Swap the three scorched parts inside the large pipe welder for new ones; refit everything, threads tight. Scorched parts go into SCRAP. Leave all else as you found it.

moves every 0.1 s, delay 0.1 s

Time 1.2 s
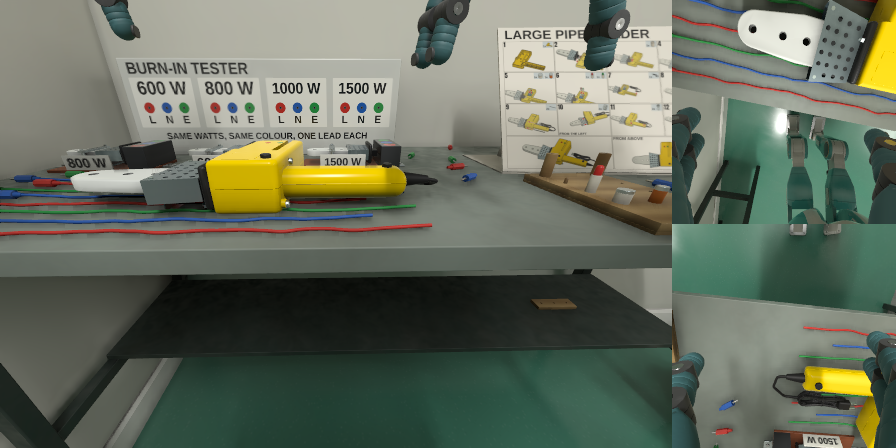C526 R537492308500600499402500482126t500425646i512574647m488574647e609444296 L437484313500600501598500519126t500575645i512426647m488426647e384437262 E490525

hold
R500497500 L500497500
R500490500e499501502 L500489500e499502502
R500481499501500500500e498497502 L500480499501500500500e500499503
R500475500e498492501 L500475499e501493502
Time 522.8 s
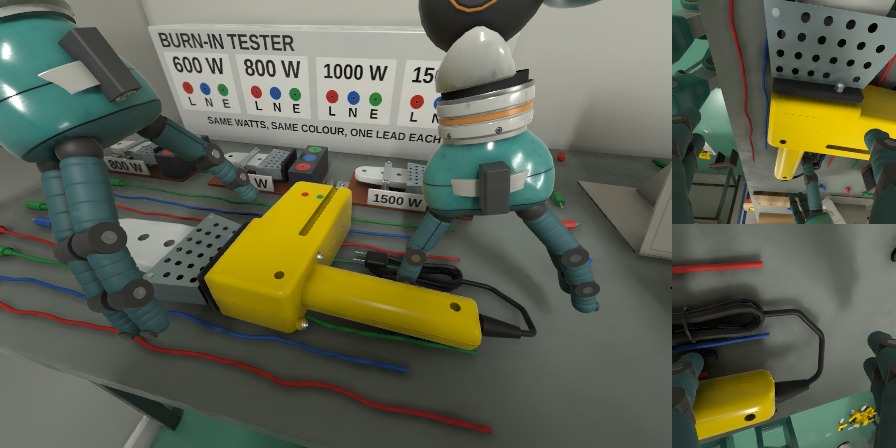C540 R536553286524593474594470482126t500425645i512574647m488574647e580463271 L471535288541591492518501598126t500575645i512426647m488426647e379458277 E514540

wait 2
R501500499
R503500498
R506500497
R508500497
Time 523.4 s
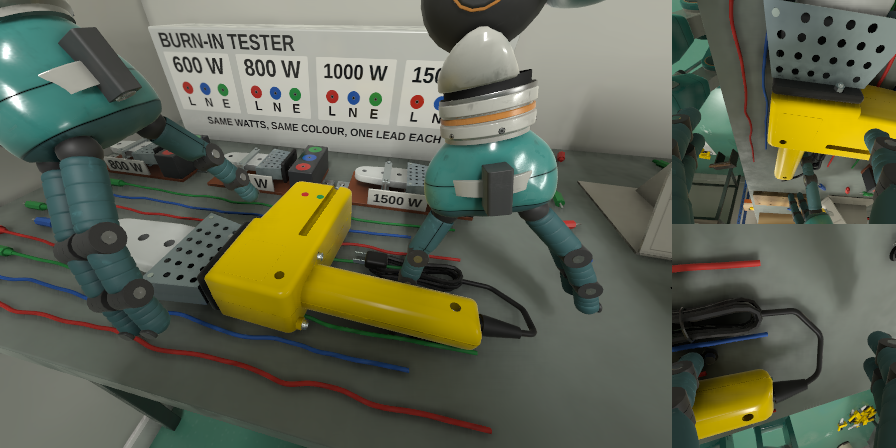C540 R537553286524593474594470481126t500425645i512574647m488574647e581463270 L471535288541591492518501598126t500575645i512426647m488426647e379458277 E514540

R509500498
R510500498
R510500498
R509500498
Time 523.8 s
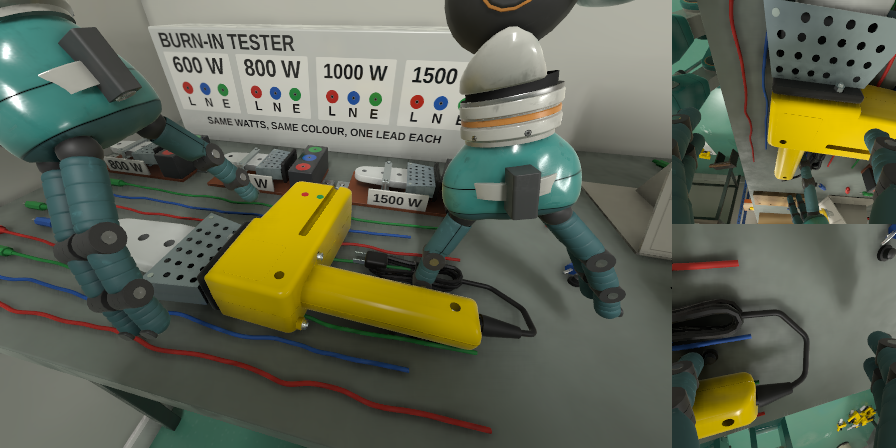C540 R541553285524593474594471481126t500425645i512574647m488574647e585462269 L471535288541591492518501598126t500575645i512426647m488426647e379458277 E514540

hold
hold
R500500500
hold
hold
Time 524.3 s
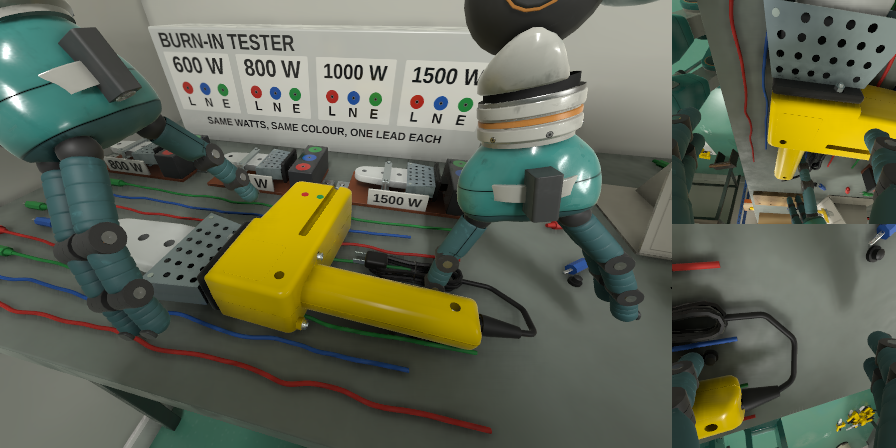C540 R542553284524593473594470481126t500425645i512574647m488574647e586462269 L471535288541591492518501598126t500575645i512426647m488426647e379458277 E514540

R500501500498500501500
R500501500495501502500
R499501500493501502500
R499501500493500502500
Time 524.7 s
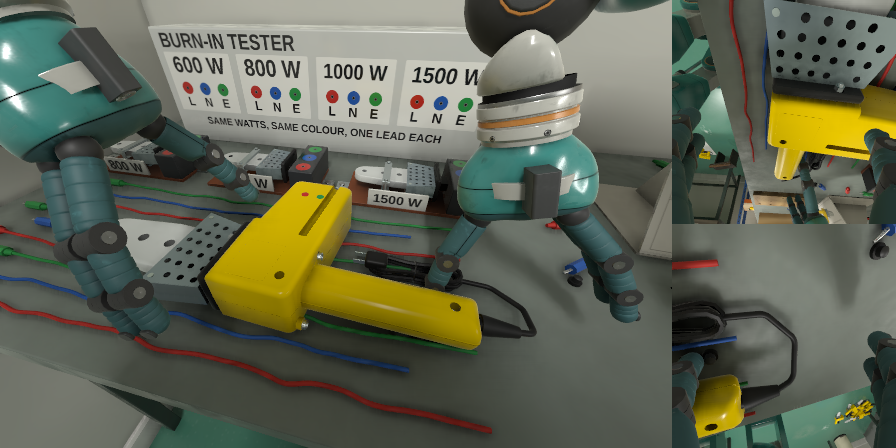C540 R542553284522592466594471483126t500425645i512574647m488574647e585464269 L471535288541591492518501598126t500575645i512426647m488426647e379458277 E514540

R499500500495500502500
R499500499497500501500
hold
R500500499
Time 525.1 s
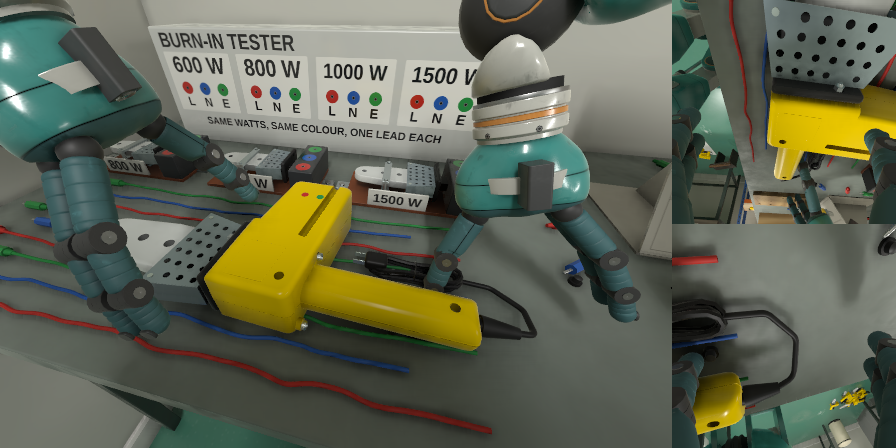C540 R542553284521590462595472484126t500425645i512574647m488574647e584465269 L471535288541591492518501598126t500575645i512426647m488426647e379458277 E514540

R503500499
R507500499
R509500499e505496498
R509500499e505496498
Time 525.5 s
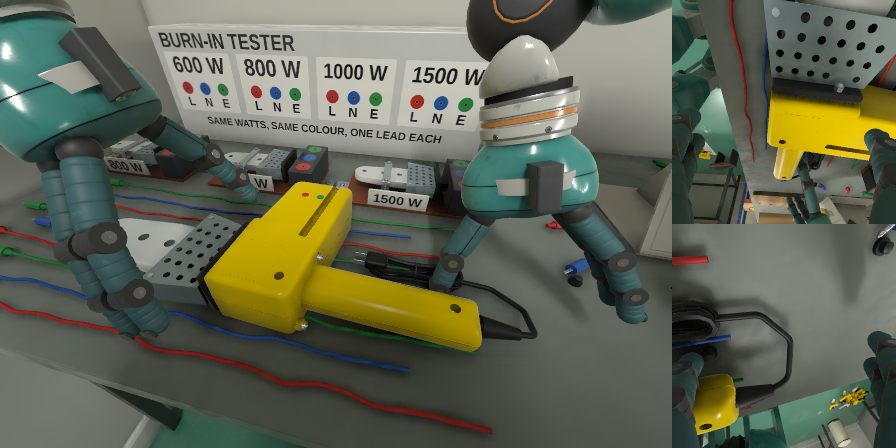C540 R544553283520590462595472484126t500425645i512574647m488574647e586464268 L472535288541591492518501598126t500575645i512426647m488426647e379458277 E514540

R508500499e505498497
R508500498e506499497
R508500498e506499497
R508501499e505499498
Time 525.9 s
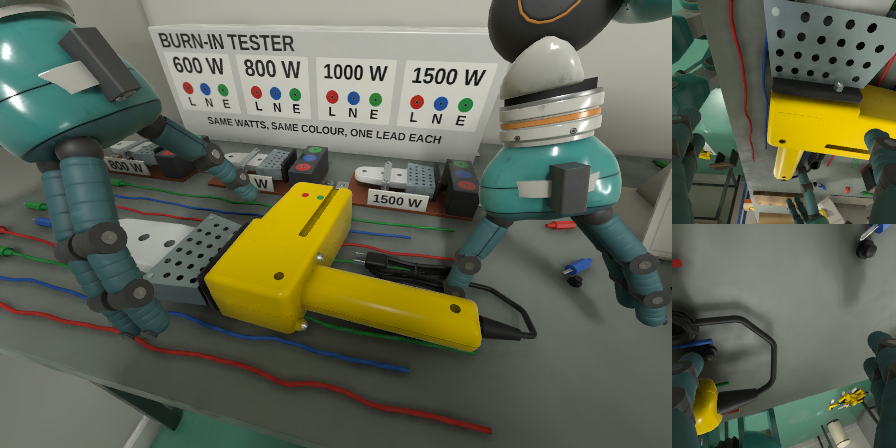C540 R548553283520590462595472484126t500425645i512574647m488574647e589464267 L471536288541591492518501598126t500575645i512426647m488426647e379459277 E514540

R505500500
hold
hold
R500495502
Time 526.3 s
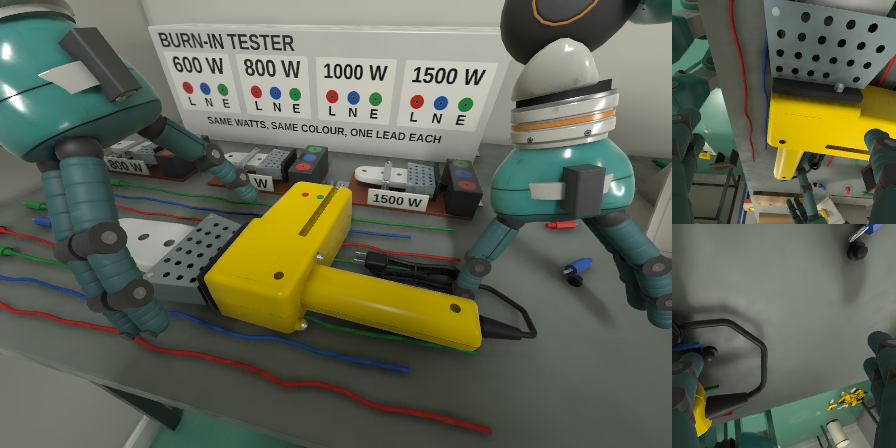C540 R549553283520590462595472484126t500425645i512574647m488574647e590463267 L471535288541591492518501598126t500575645i512426647m488426647e379458277 E514540

R500490503t500505500i500495500m500496500
R500488504t500512500i500488500m500488500
R499488504t500512500
R499487504t500510499i500490499m500489499
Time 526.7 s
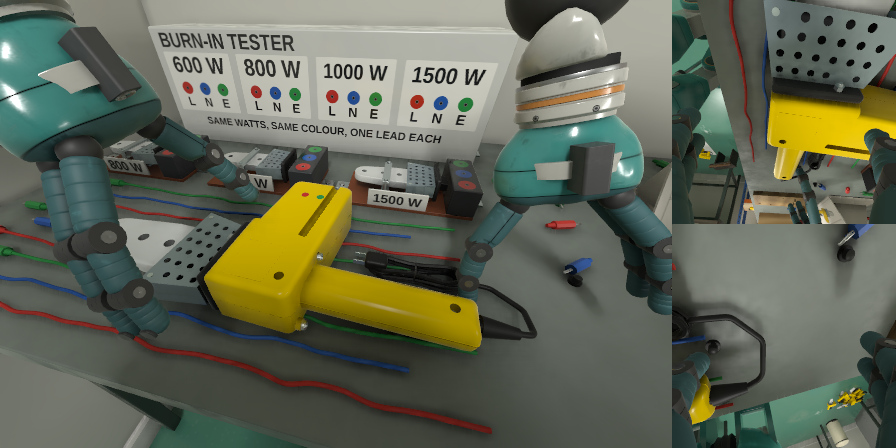C540 R549548285520590463595472484110t500436646i512563647m488563647e590461267 L471535288541591492518501598126t500575645i512426647m488426647e379458277 E514540

R498488504t500507499i500490499m500490499
R497492503502500501500t500506500i500489500m500489500
R496495502504501502500t500505500i500488500m500488500
R497497501504501502500t500506500i500488500m500487500
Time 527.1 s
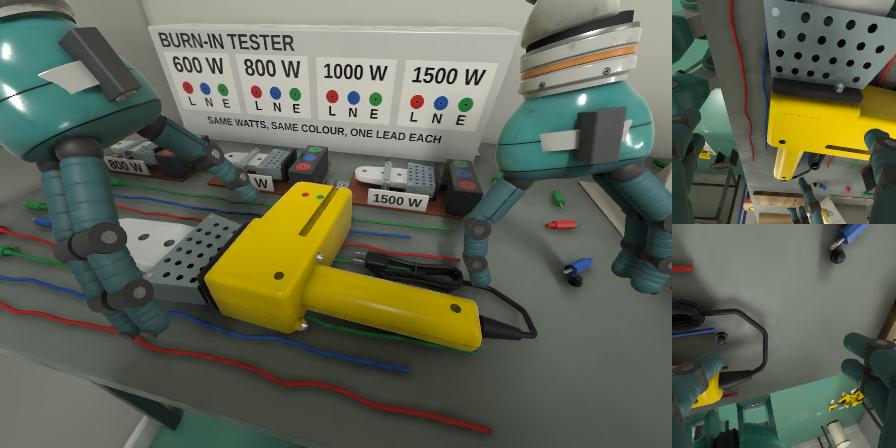C540 R548545286519592465595474482093t500443645i512552647m488552647e590458266 L471535288541591492518501598126t500575645i512426647m488426647e379458277 E514540

R497499500504501502500t500507500i500488500m500488500
R497500500505502502500t500508500i500488500m500488500
R497500500504501502500t500509500i500488500m500488500
R497500500504501502500t500509500i500488500m500488500
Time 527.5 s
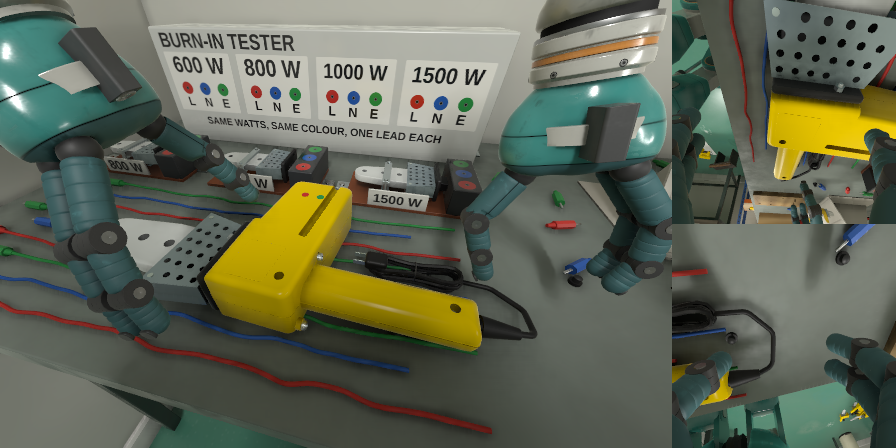C540 R546544286515595472595478479067t500453645i512536647m488536647e593457265 L471535288541591492518501598126t500575645i512426647m488426647e379458277 E514540

R497501500504501502500t500509500i500488500m500488500
R497501500504501502500t500509500i500488500m500488500
R497500500504501501500t500512500i500488500m500488500
R497500501504501501500t500512500i500488500m500488500
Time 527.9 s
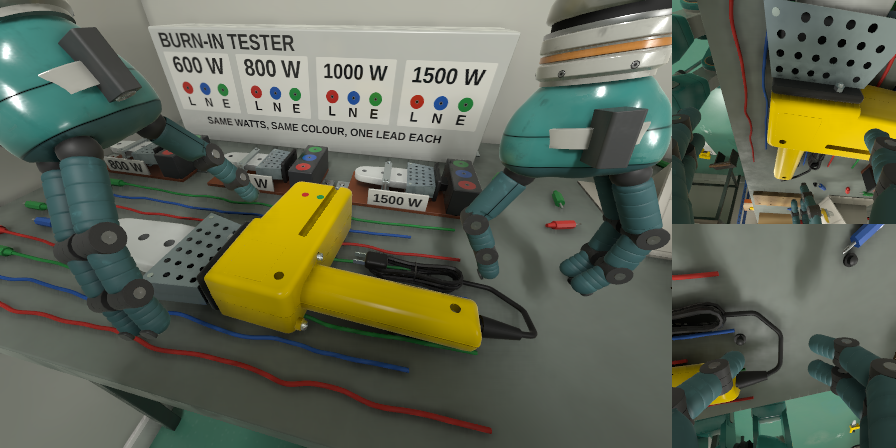C540 R545545286513596477595482476045t500462645i512524647m488524647e594456264 L471535288541591492518501598126t500575645i512426647m488426647e379458277 E514540

R497500500504501502500t500512500i500495500m500495500
R497500500504501502500t500512500i500494500m500495500
R497500500503501502500t500512500m500497500
R497501501503501502500t500503500i500498500m500499500
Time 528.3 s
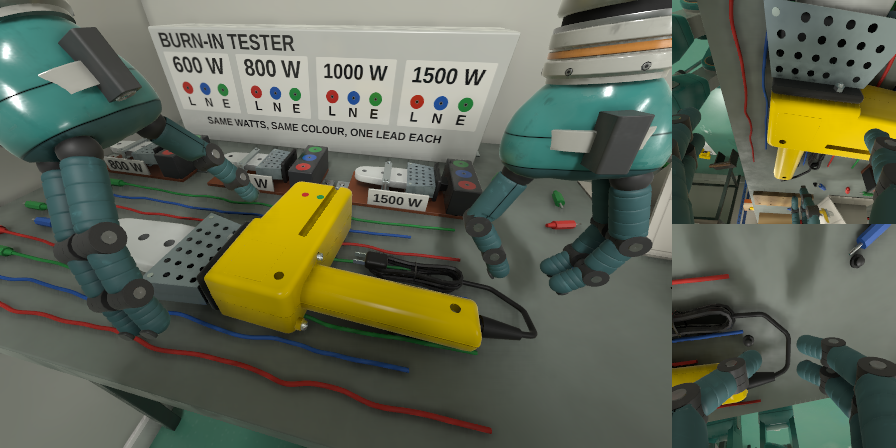C540 R543545286509598483595486474021t500479645i512516647m488516647e596456263 L471535288541591492518501598126t500575645i512426647m488426647e379458277 E514540

R496501500504501502500t500510497i500490497m500490497
R496500500504501502500t500503500i500499500m500499500
R497500500504501502500t500509497i500493498m500494498
R497500500504502502500t500518492i500487494m500487494
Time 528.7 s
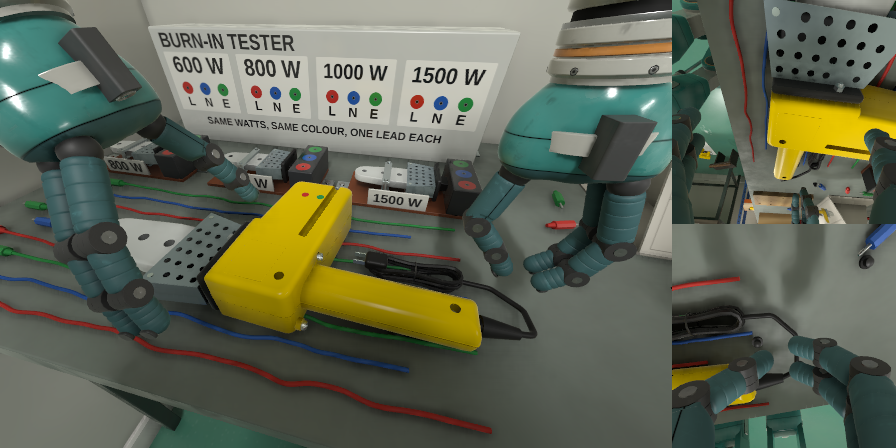C540 R542545287506599489595491471009t500485644i512511646m488511645e597455262 L471535288541591492518501598126t500575645i512426647m488426647e379458277 E514540

R497501500504502502500t500501500i500501500m500501500
R497501500503501502500t500495503i500507502m500506502
R497501500503501502500i500510504m500510504
R497500500504501502500
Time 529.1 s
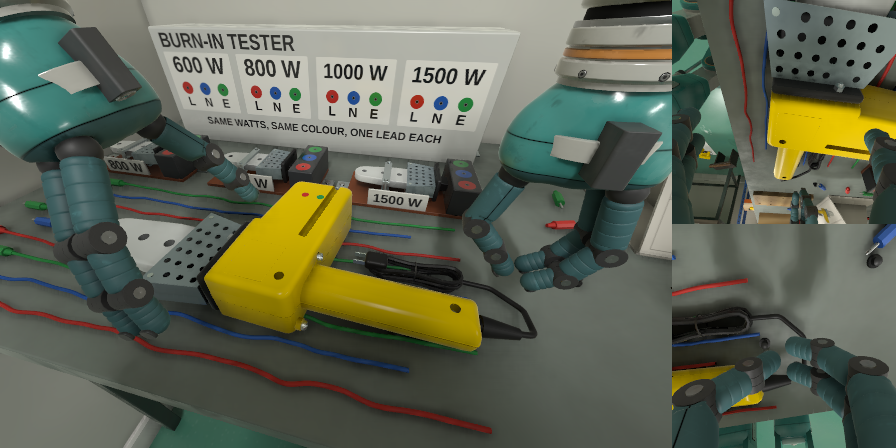C540 R540545287503600493595495469011t500485644i512513646m488513646e599455261 L471535288541591492518501598126t500575645i512426647m488426647e379458277 E514540

R497501500504501502500
R497501500504501502500
R497502500504501502500
R497502500
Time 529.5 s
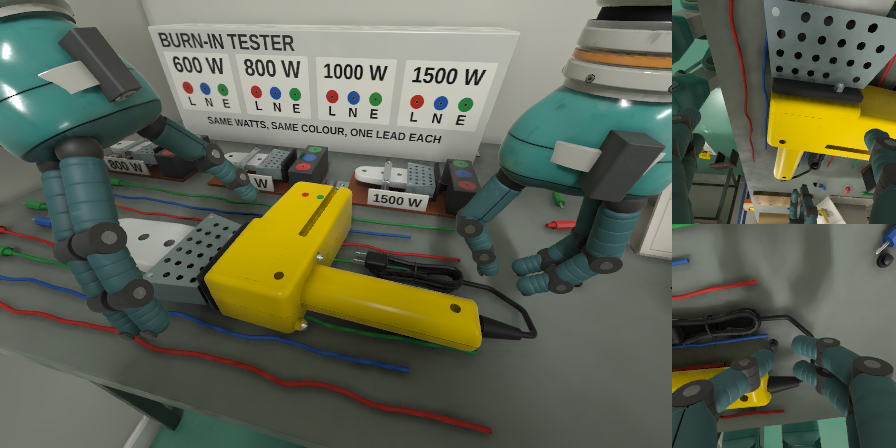C540 R539546287500600499595500467014t500484645i512514647m488515646e600456260 L471535288541591492518501598126t500575645i512426647m488426647e379458277 E514540

R497503500
R496504500
R497504500
R497504500
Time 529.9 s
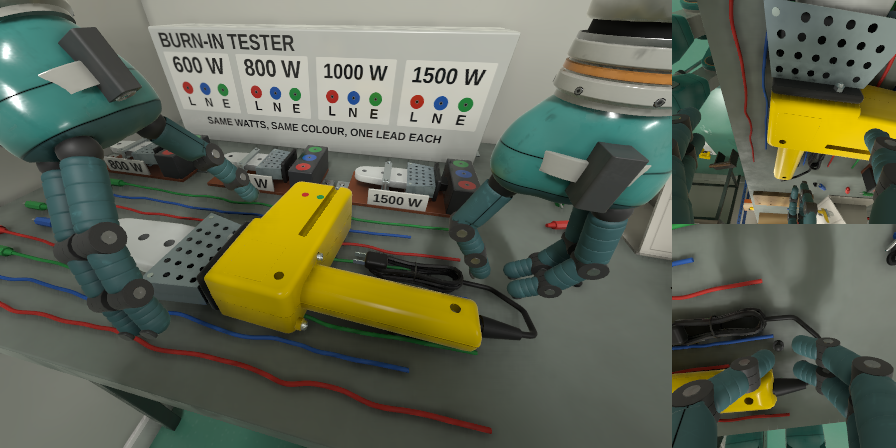C540 R538547287500600500595500467014t500484645i512514647m488515646e599457260 L471535288541591492518501598126t500575645i512426647m488426647e379458277 E514540

R497504500
R497505500
R497505500
R498504499
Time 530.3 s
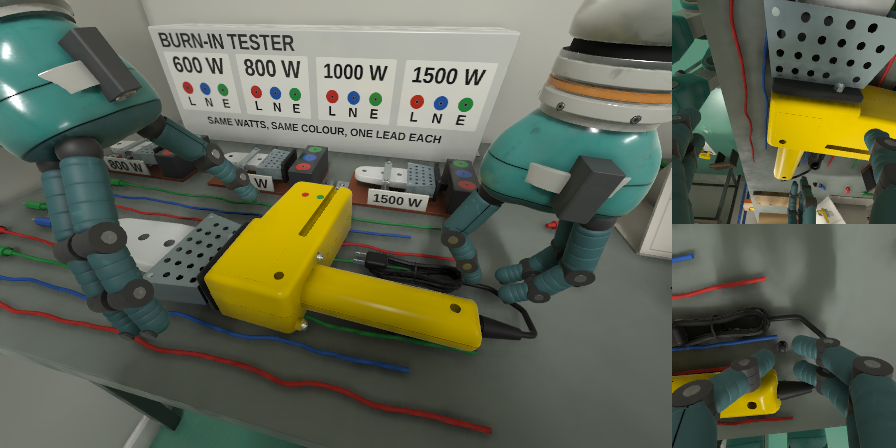C540 R536549287500600500595500467014t500484645i512514647m488515646e598458261 L471535288541591492518501598126t500575645i512426647m488426647e379458277 E514540

R498503500
R498502500
hold
hold
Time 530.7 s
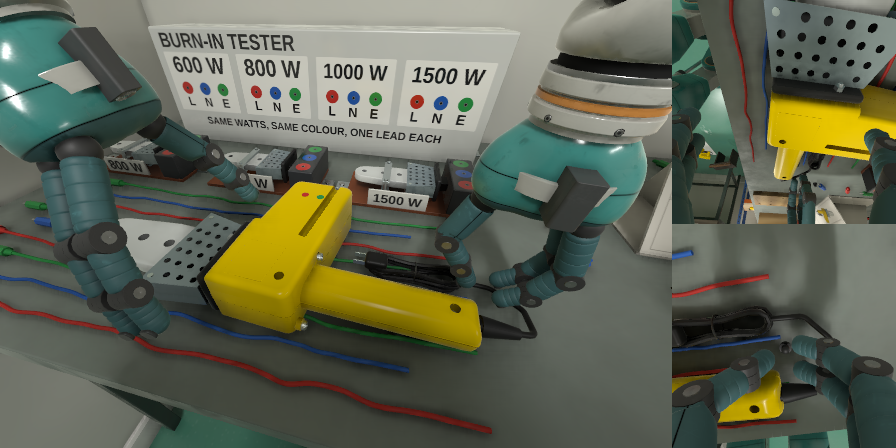C540 R536550287500600500595500467014t500484645i512514647m488515646e598459262 L471535288541591492518501598126t500575645i512426647m488426647e379458277 E514540

R500504500
R500508499e498502501
R500510499e498503501
R500509500501500500500e499504501
R500509499
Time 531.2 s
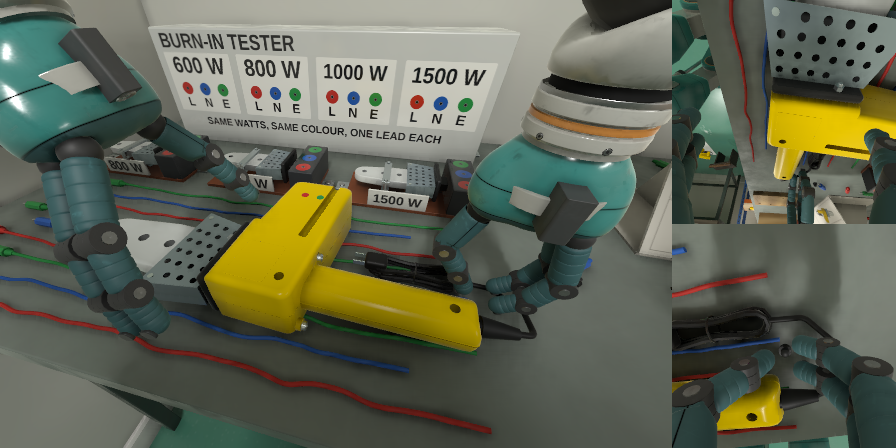C540 R536554287500600500595500467014t500484645i512514647m488515646e597461262 L471536288541591492518501598126t500575645i512426647m488426647e379459277 E514540

R500508500
R501506500
R501505500
R500504500
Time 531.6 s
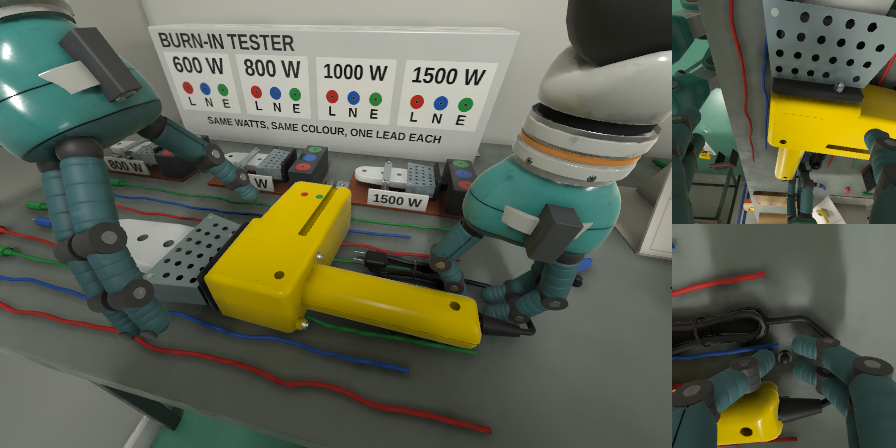C540 R536557286500600500595500467014t500484645i512514647m488515646e597463262 L471535288541591492518501598126t500575645i512426647m488426647e379458277 E514540

R499503501
R500502501
Rt500499501
R500501500
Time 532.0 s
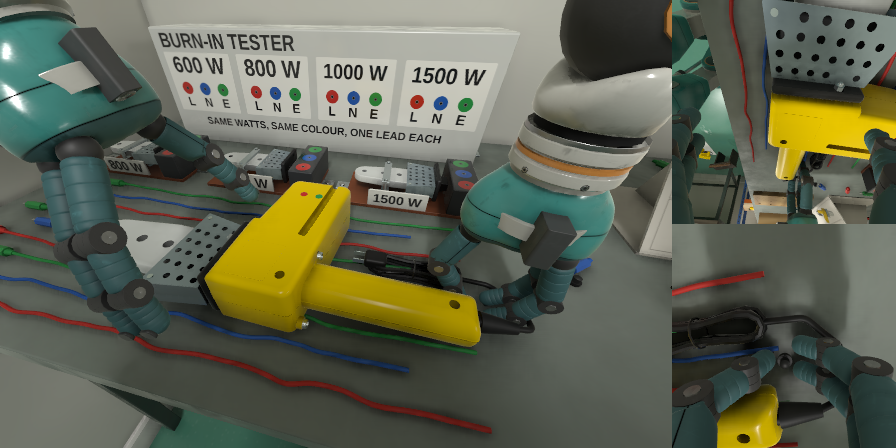C540 R536558286500600500595500467014t500484646i512514647m488515646e597463263 L471535288541591492518501598126t500575645i512426647m488426647e379458277 E514540

hold
hold
R500501500
R500502500
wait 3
R501502500m500502500
Rm500502501
R500502500
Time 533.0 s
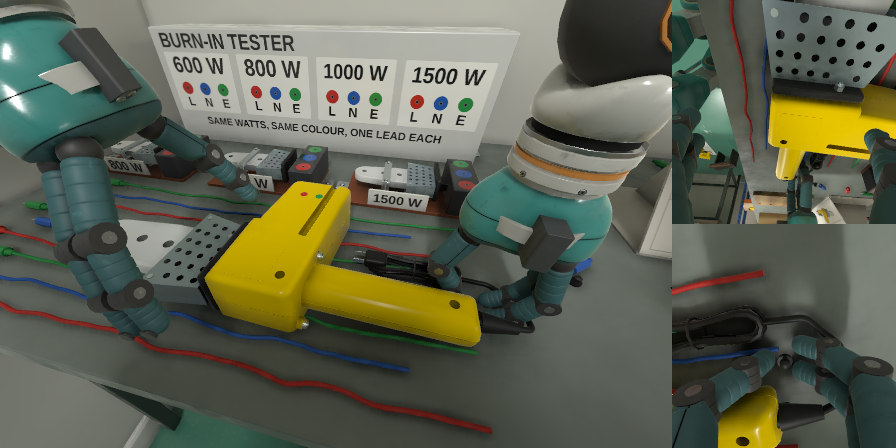C540 R536558286500600500595500467013t500484646i512514647m488514647e596464263 L471536288541591492518501598126t500575645i512426647m488426647e379459277 E514540

Rm500503501
R501502500
hold
Rm500503501
R501501500
R501499500
Rt500498500
Rm500504501
hold
Rt500499500
Rt500504500i500496500m500498501
Rt500505500i500495500m500496500
Ri500495500m500495500
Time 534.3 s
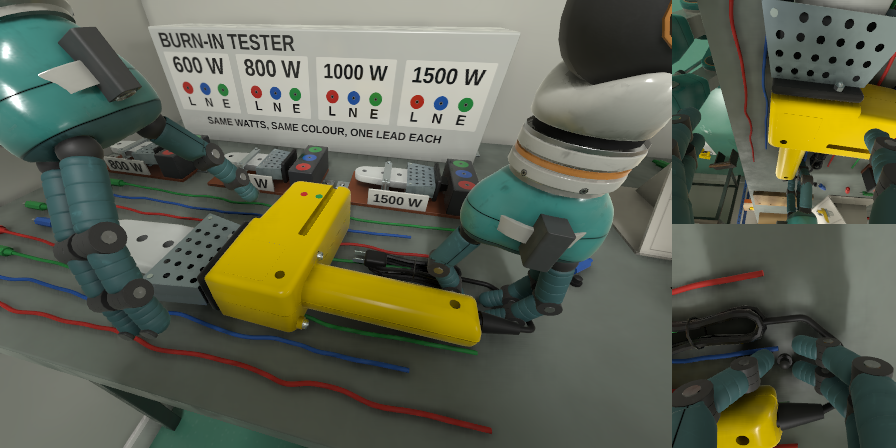C540 R536558286500600500594500467010t500486646i512512647m488513647e597463263 L472535288541591492518501598126t500575645i512426647m488426647e379458277 E514540

Rt500505500i500495500m500493499
Rt500505500i500495500m500494500
Rt500503500i500495500m500497500
Rt500502499i500498499m500498499
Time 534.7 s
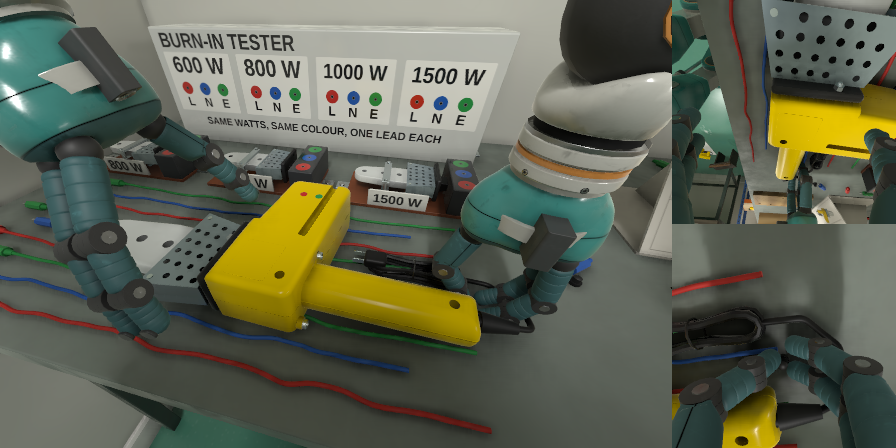C540 R536558286500600500594500467001t500490646i512507647m488509648e597463263 L471535288541591492518501598126t500575645i512426647m488426647e379458277 E514540

Rt500503497i500499498m500496497
hold
Rt500506498i500498499m500494498
Rt500505499
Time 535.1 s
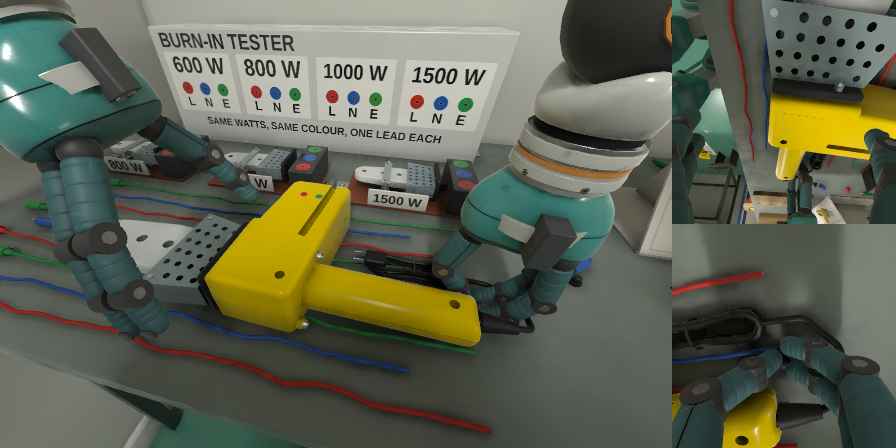C540 R536558286500600500594500467000t500490644i512505645m488509646e597463263 L471535288541591492518501598126t500575645i512426647m488426647e379459277 E514540

hold
Rm500493498
hold
R500500500
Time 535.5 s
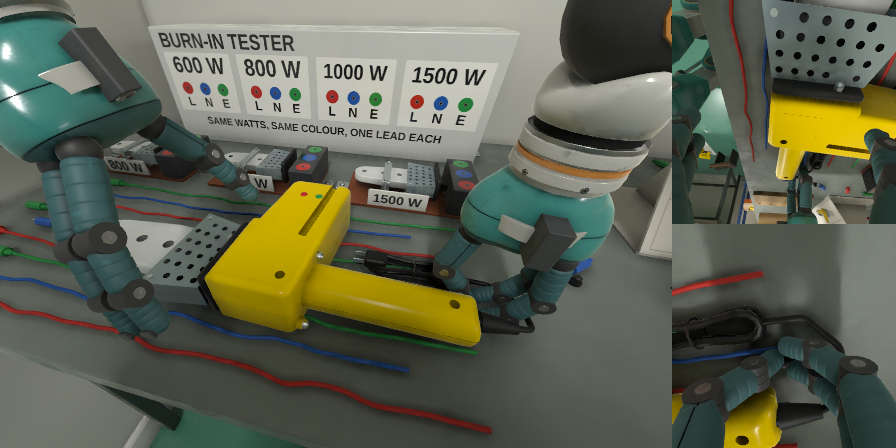C540 R536558286500600500595500467000t500491645i512504645m488509647e597463263 L471535288541591492518501598126t500575645i512426647m488426647e379458277 E514540

R500499500
R500498500
R500497500
hold
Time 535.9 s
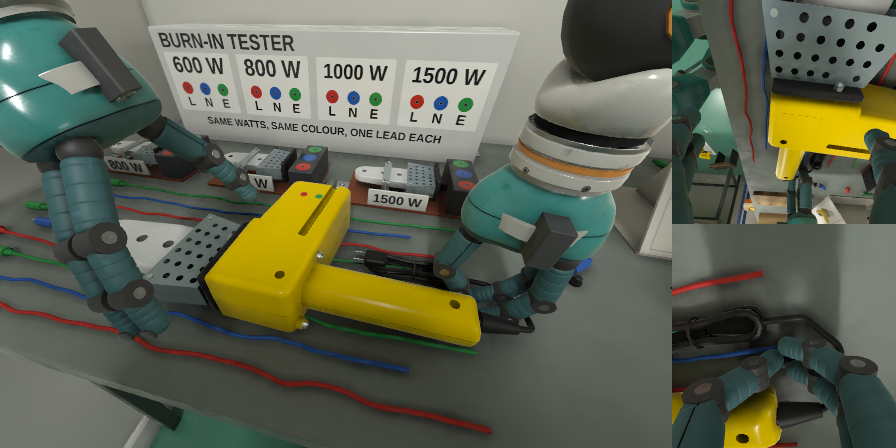C540 R536558286500600500595500467000t500491645i512504645m488509647e597463263 L471535288541591492518501598126t500575645i512426647m488426647e379458277 E514540

hold
hold
R500499500
R500497500
R500496500
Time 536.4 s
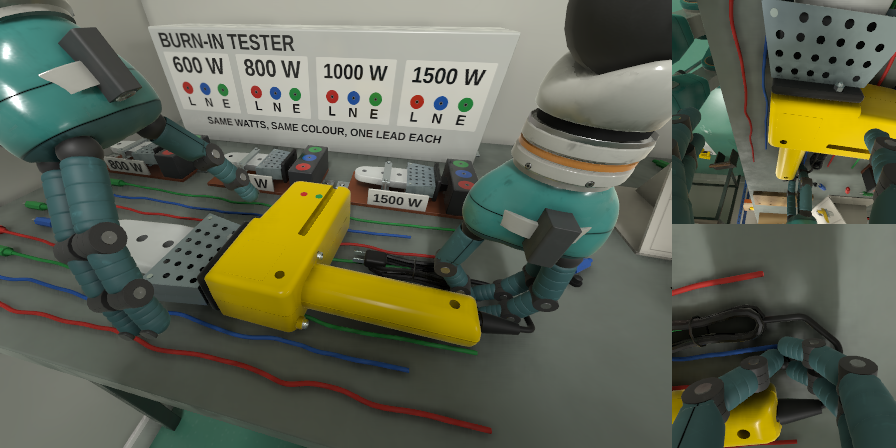C540 R536557286500600500594500467000t500491645i512504645m488509647e597462262 L471535288541591492518501598126t500575645i512426647m488426647e379458277 E514540

R500497500
R500497500
R500497500
R500498500
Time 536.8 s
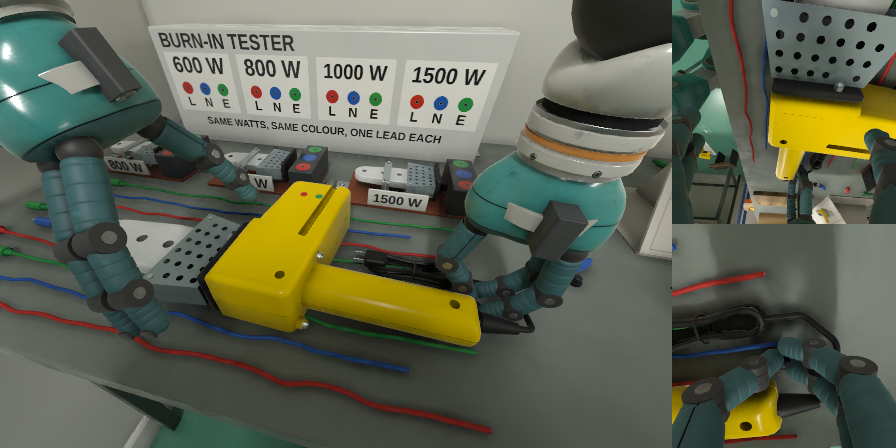C540 R536555286500600500594500467000t500491645i512504645m488509647e597462262 L471535288541591492518501598126t500575645i512426647m488426647e379458277 E514540

hold
hold
R500496500
R501492500
R501490501
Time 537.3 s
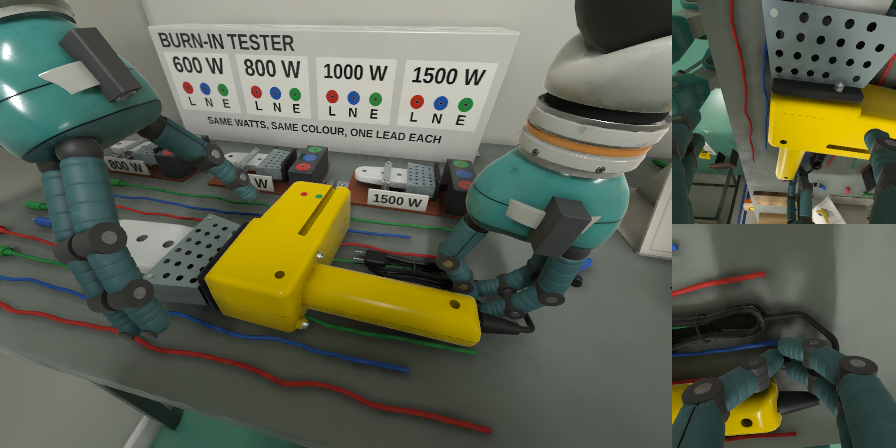C540 R536553286500600501594500467000t500491645i512504645m488509647e598460262 L471535288541591492518501598126t500575645i512426647m488426647e379458277 E514540

R501489501
R501485500
R501482499
R499484497499502501500
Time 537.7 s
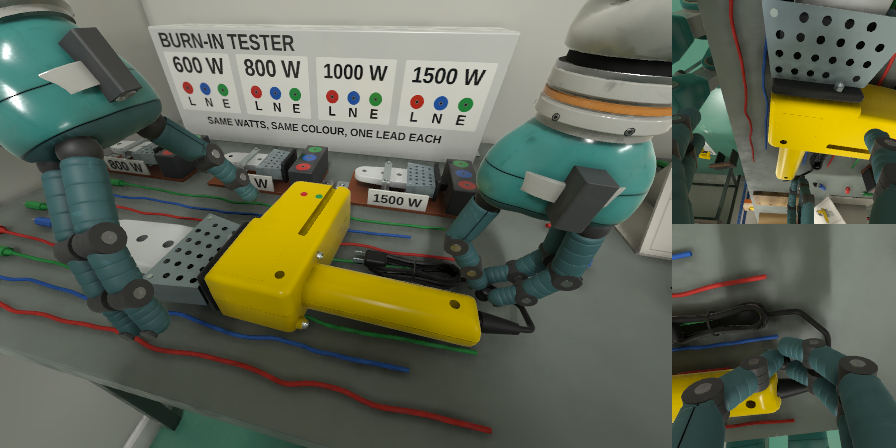C540 R536548287500600501594500467000t500491645i512504645m488509647e599456261 L471535288541591492518501598126t500575645i512426647m488426647e379458277 E514540

R497487494498505502500
R495491490497510503500
R493495486496515504500e504496497
R492497484495517504500
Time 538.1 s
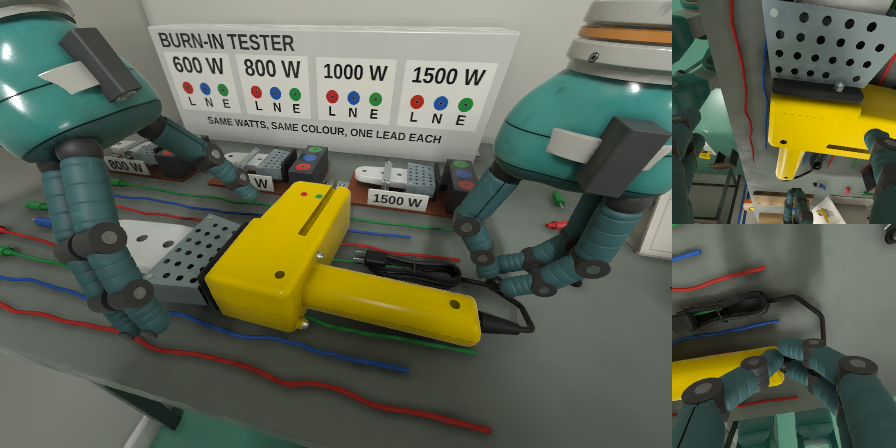C540 R535543283496600497590502457000t500491645i512504645m488509647e600454259 L471535288541591492518501598126t500575645i512426647m488426647e379459277 E514540

R492497483495517504500
R491498483494517504500t500503499m500493497
R490498484493517504500
R487498488493517504500
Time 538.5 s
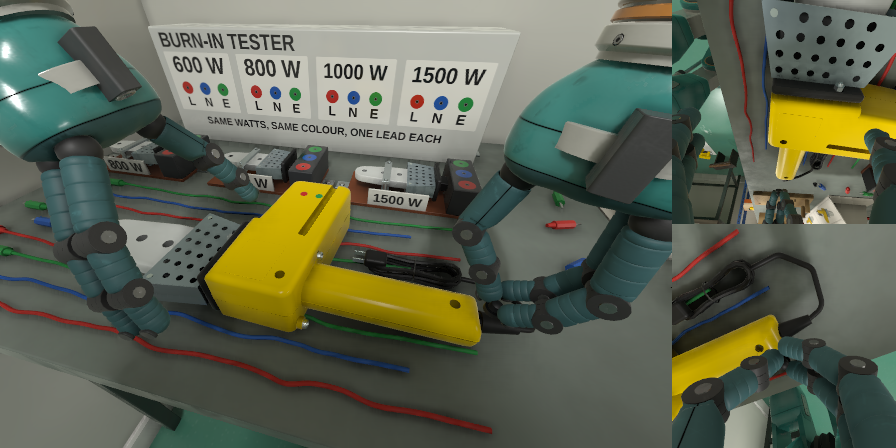C540 R531541275489599491575502434000t500491645i512504645m488509647e602455258 L472535288541591492518501598126t500575645i512426647m488426647e379458277 E514540

R485497492493517504500
R481497497493517503500
R478496502493517503500
R476496505492516503500
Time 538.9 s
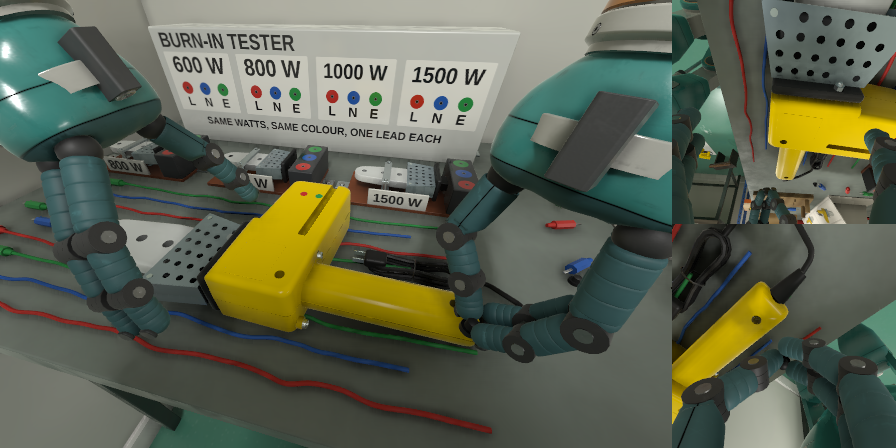C540 R522540273480597484553497415000t500491645i512504645m488508647e600457260 L471535288541591492518501598126t500575645i512426647m488426647e379458277 E514540

R475496506492516502500
R475496506492516502500
R475496507492516502500
R475496507491516501500
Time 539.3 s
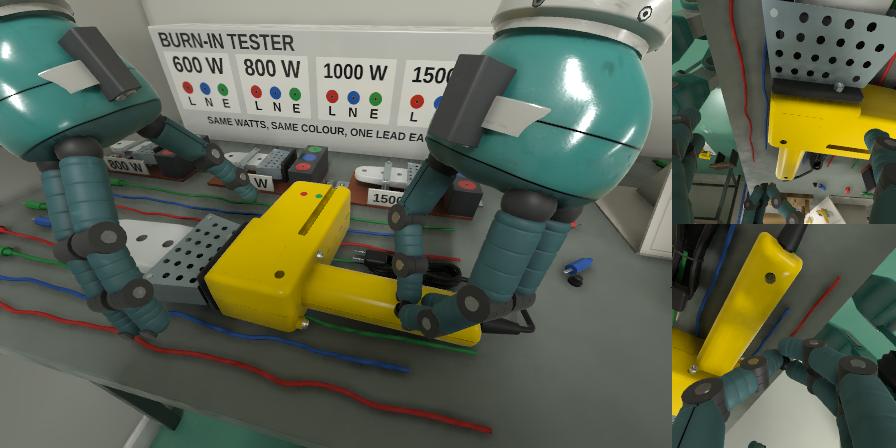C540 R510538275473594478531486406000t500491645i512504645m488508647e593460265 L471535288541591492518501598126t500575645i512426647m488426647e379458277 E514540

R476496507491516501500e483502509
R479497508491516501500
R483498510491516501500
R487499510490516501500
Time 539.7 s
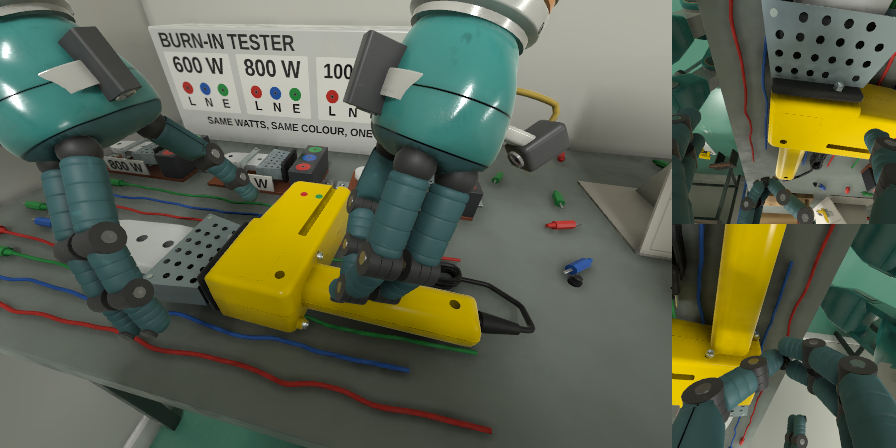C540 R501537279466590472507473404000t500491645i512504645m488508647e586462268 L471535288541591492518501598126t500575645i512426647m488426647e379458277 E514540

R489499510490515501500
R490500510489515500500
R491501510489515500500
R491501510489514500500
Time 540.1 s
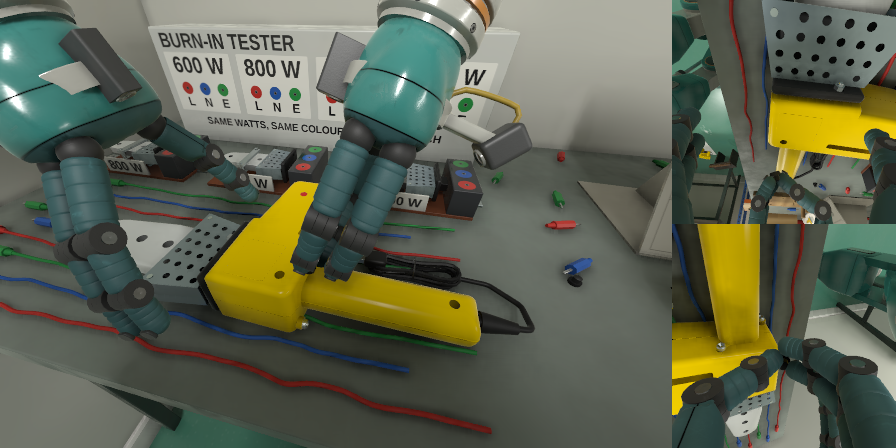C540 R496536283459585466485457411000t500491645i512504645m488508647e583465270 L471535288541591492518501598126t500575645i512426647m488426647e379458277 E514540

R492500511489514499500
R492500512488514499500
R492500511488514499500
R494501507488514498500
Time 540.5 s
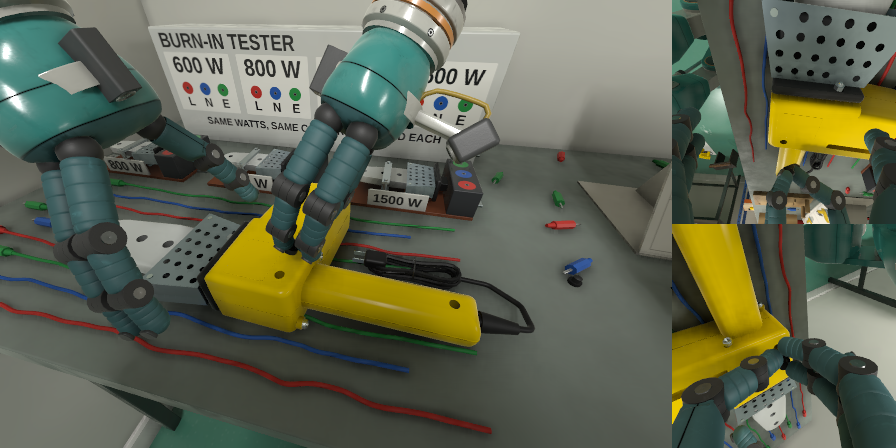C540 R492536287453580462468444423000t500491645i512504645m488508647e579469271 L471535288541591492518501598126t500575645i512426647m488426647e379459277 E514540

R497501505488513498500
R499501503487513498500
R500500502487513498500
R500501502487512498500
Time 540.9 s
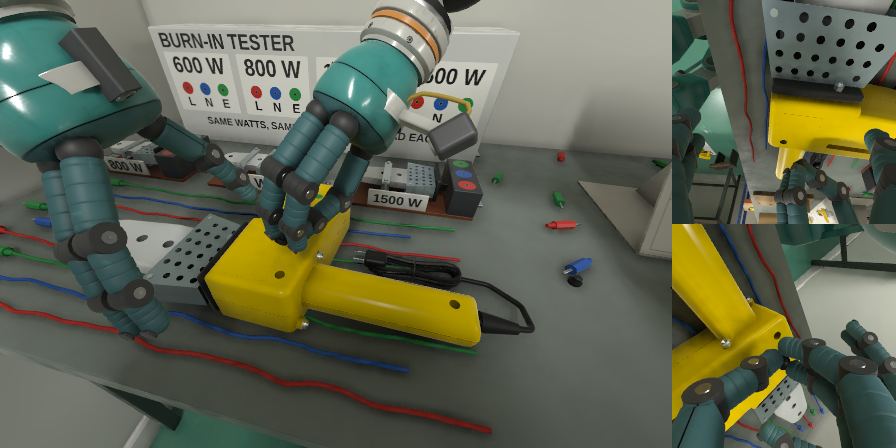C540 R491536289448573457452433443000t500491645i512504645m488508647e578472271 L471535288541591492518501598126t500575645i512426647m488426647e379459277 E514540

R499501503486512498500
R499501503486512497500
R499500502486512497500
R499500502486511497500
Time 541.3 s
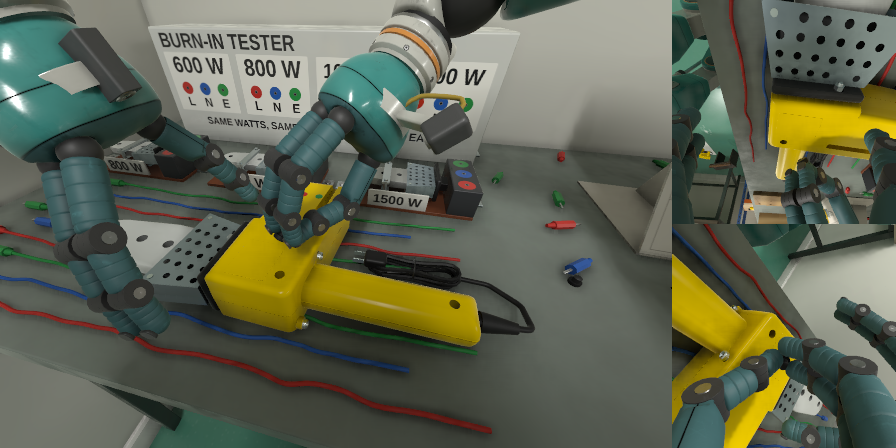C540 R491536290442566452441426468000t500491645i512504645m488508647e577474271 L471535288541591492518501598126t500575645i512426647m488426647e379458277 E514540

R499501503486511497500
R499501503485510496500
R500501503485510496500
R500501503485510496500
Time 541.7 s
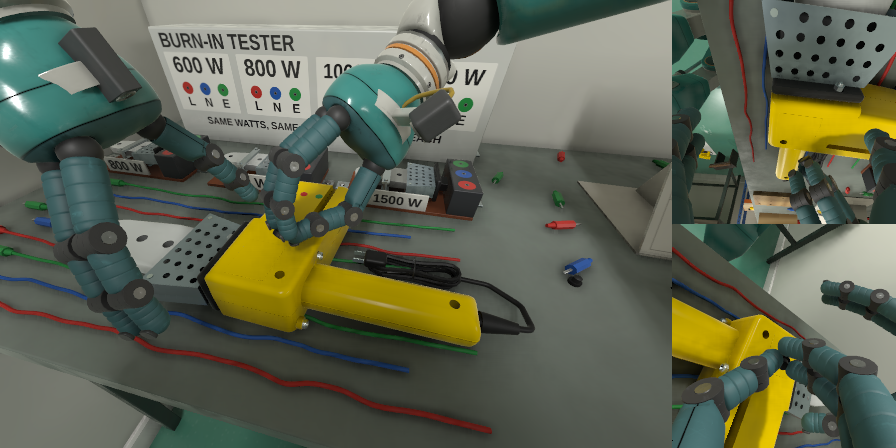C540 R490536291438558448434425496000t500491645i512504645m488508647e575477271 L471535288541591492518501598126t500575645i512426647m488426647e379459277 E514540

R499501503485510496500
R499501503485509496500
R499501503484509496500
R499501502484508496500
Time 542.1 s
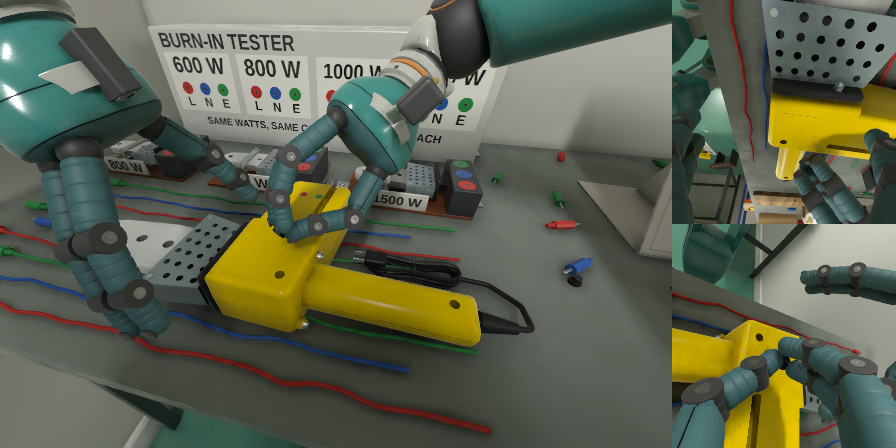C540 R490537293433550445430432523000t500491645i512504645m488508647e572480271 L471535288541591492518501598126t500575645i512426647m488426647e379459277 E514540

R500502502484508496500
R500503502484508495500
R499504503484507495500
R499506502485506496500
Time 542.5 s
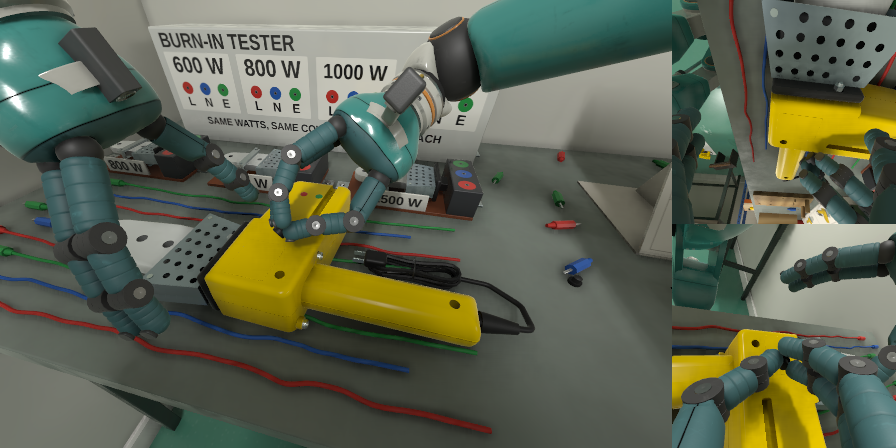C540 R489537294430541442430446547000t500491645i512504645m488508647e568484271 L471535288541591492518501598126t500575645i512426647m488426647e379458277 E514540

R500507501487505496500
R500505501491504497500
R500503500494502498500
hold
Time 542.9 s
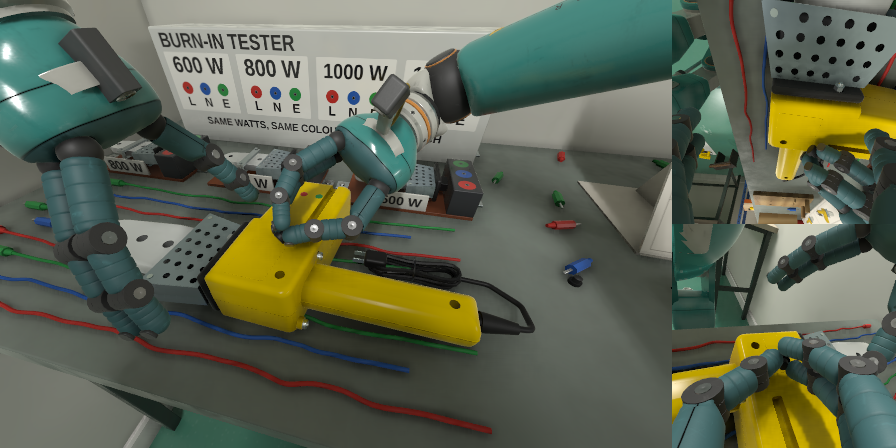C540 R489539294428535440431459560000t500491645i512504645m488508647e565487271 L471535288541591492518501598126t500575645i512426647m488426647e379458277 E514540

hold
hold
R500501500
R500502500
R500503500
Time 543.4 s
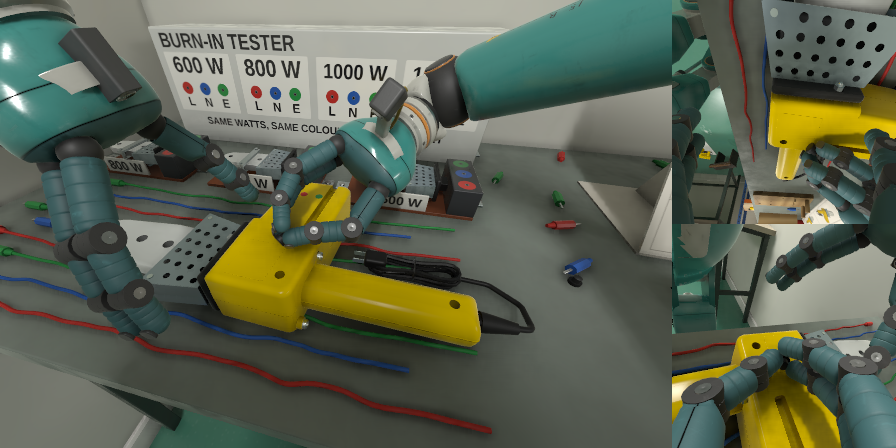C540 R489540294428534440431460560000t500491645i512504645m488508647e565488271 L471535288541591492518501598126t500575645i512426647m488426647e379459277 E514540

R500502500
R500502500
R500502500
R500502500
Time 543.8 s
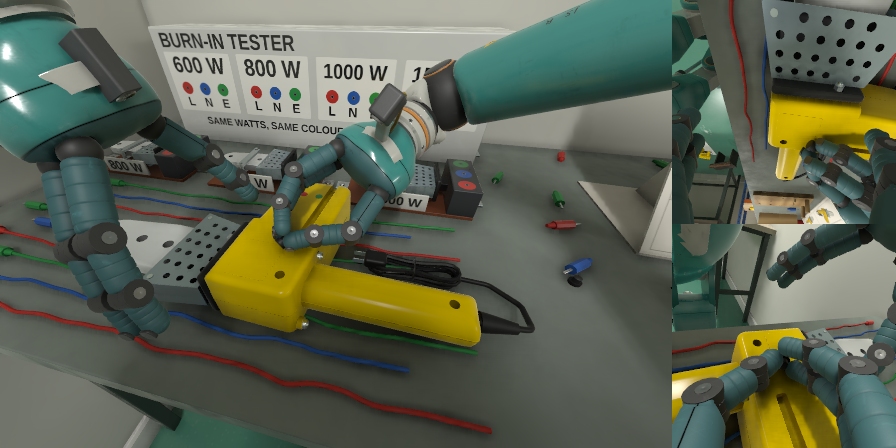C540 R489541294428534440431460560000t500491645i512504645m488508647e564489271 L471535288541591492518501598126t500575645i512426647m488426647e379458277 E514540

hold
hold
hold
R500501500
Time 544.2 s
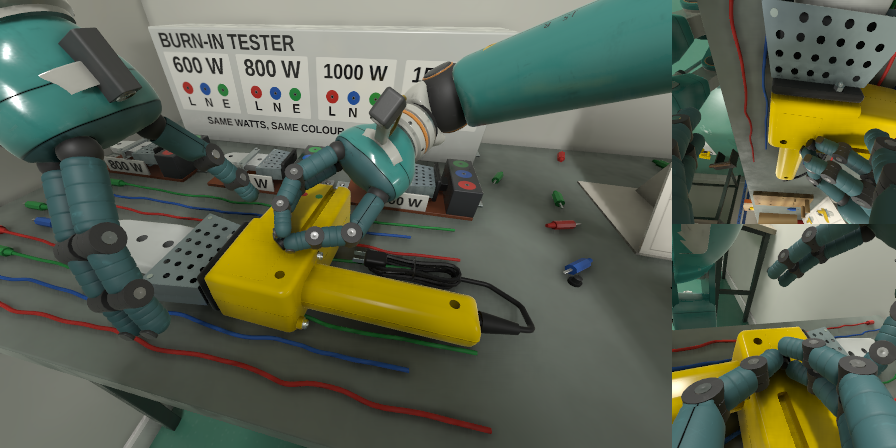C540 R489541294428534440431460560000t500491645i512504645m488508647e564489271 L471535288541591492518501598126t500575645i512426647m488426647e379459277 E514540

hold
hold
hold
Rt500502499m500496498
